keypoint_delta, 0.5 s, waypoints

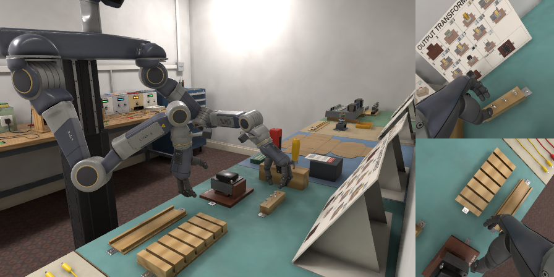R -36 357 829, 43 71 56, -43 71 -56, 88, tips 15 -5 124, 24 98 125, 6 99 126, -10 41 66, -21 39 59. L 233 397 886, 0 100 0, -79 0 61, 22, tips 15 -28 125, 24 -65 126, 6 -66 126, -10 -40 66, -21 -39 60. Base. Camera 479, 0 25 97, 100 2 0

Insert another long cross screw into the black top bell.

R500500500502497503498503498t500499500i500500500m500500500r500500500l501500500 L500526501i500499500m500501500r500500500l500500500 B500500500
